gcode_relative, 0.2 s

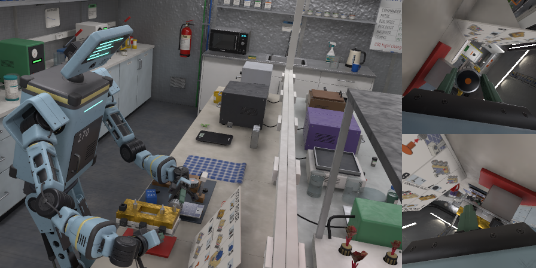R 550 -394 115, 27 91 -32, -76 0 -65, 0. L 557 -183 113, 19 -98 -10, 42 -1 91, 54. Base. Camera 846 -1487 953, -16 92 -37, 98 20 9

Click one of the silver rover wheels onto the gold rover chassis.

T1 G91 G1 X-0.5 Y5.8 Z-0.1
T2 G91 G1 X-0.7 Y-4.9 Z-0.5 A0.0 B0.0 C0.0 S44.0
